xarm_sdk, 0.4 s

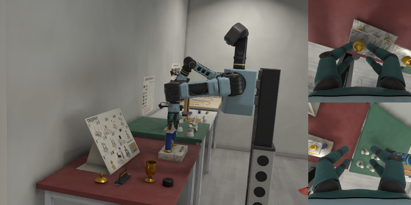R 455 -346 364, 41 -11 -91, 33 -91 25, 48, tips 19 -32 131, 19 32 131, -19 33 131, -19 -33 131. L 394 -28 197, 0 0 -100, 33 -94 0, 32, tips 19 24 131, 19 -24 131, -19 -24 131, -19 25 131. Base. Camera 57 1757 587, 25 -96 -14, -96 -26 6
right.set_servo_cartesian([454.8, -345.5, 364.1, 164.3, -19.6, 25.2])
right.set_gripper_position(368)
right.move_thumb(18.6, -32.4, 130.9)
right.move_index(18.6, 32.2, 130.9)
right.move_middle(-18.6, 33.3, 131.4)
right.move_ring(-18.6, -33.1, 131.3)
left.set_servo_cartesian([393.8, -27.6, 197.3, 180.0, 0.0, 19.3])
left.set_gripper_position(244)
left.move_thumb(18.6, 24.0, 130.9)
left.move_index(18.6, -24.2, 130.6)
left.move_middle(-18.6, -24.4, 131.2)
left.move_ring(-18.6, 24.6, 131.0)
base.move(0.0, 0.0, 0.0)

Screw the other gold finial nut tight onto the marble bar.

right.set_servo_cartesian([454.9, -345.7, 364.0, 164.3, -19.6, 25.2])
right.set_gripper_position(370)
right.move_thumb(18.6, -32.6, 130.9)
right.move_index(18.6, 32.5, 130.9)
right.move_middle(-18.6, 33.0, 131.3)
right.move_ring(-18.6, -32.8, 131.2)
left.set_servo_cartesian([407.0, -39.9, 196.9, 180.2, 0.1, 78.8])
left.set_gripper_position(249)
left.move_thumb(18.9, 24.3, 131.3)
left.move_index(18.6, -25.0, 130.5)
left.move_middle(-18.6, -24.3, 131.3)
left.move_ring(-18.6, 24.2, 131.2)
base.move(-0.2, -0.2, 0.0)
